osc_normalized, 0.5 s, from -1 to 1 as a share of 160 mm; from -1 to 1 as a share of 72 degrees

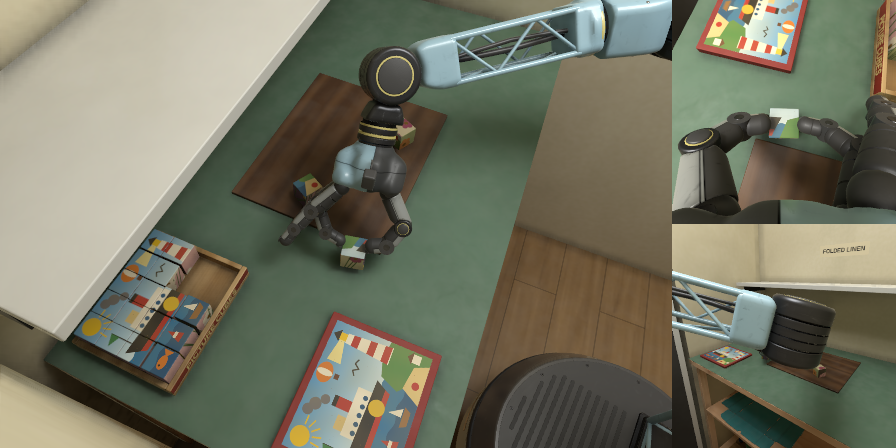R 669 115 55, -22 60 -77, 93 37 3, 32, tips 0 -28 158, 30 111 168, 0 27 160, -30 111 168. Camera 482 459 738, 29 -45 -84, -83 -56 1

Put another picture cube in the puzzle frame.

[0.187, 0.186, 0.279, 0.004, -0.004, -0.214, 0.63, 0.000, 0.000, 0.000, 0.000, 0.000, 0.000, 0.000, 0.000, 0.000, 0.000, 0.000, 0.000]
